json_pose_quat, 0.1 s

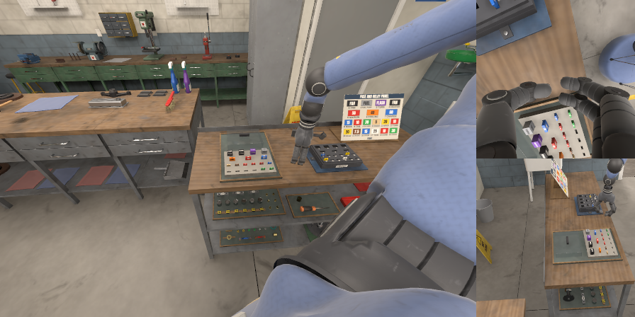R 444 -654 85, 2 -3 -100, -58 82 -3, 13, tips 0 -18 159, 15 17 160, -15 16 160. Base. Head -37 40. Camera 120 -60 612, 61 -46 -65, -61 -80 0
{"arm": {"position": [0.444, -0.654, 0.085], "rotation": [0.007, -0.302, 0.953, -0.016], "gripper": 0.013, "thumb": [0.000, -0.018, 0.159], "index": [0.015, 0.017, 0.160], "middle": [-0.015, 0.016, 0.160]}, "base": [0.000, 0.000, 0.000], "head": [-0.650, 0.700]}

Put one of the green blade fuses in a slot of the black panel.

{"arm": {"position": [0.473, -0.608, 0.085], "rotation": [0.018, -0.302, 0.953, -0.024], "thumb": [0.000, -0.019, 0.159], "index": [0.015, 0.018, 0.160]}, "head": [-0.648, 0.701]}
